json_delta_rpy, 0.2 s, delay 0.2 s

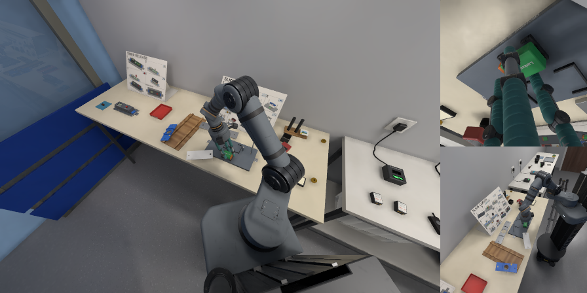R 460 -9 48, -22 -29 -93, 59 72 -36, 42. Base. Head -13 54. Camera 9 152 760, 58 -14 -80, -23 -97 0

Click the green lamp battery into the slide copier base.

{"arm": {"position": {"x": 0.0, "y": 0.0, "z": 4.0}, "grip": 0.26}}
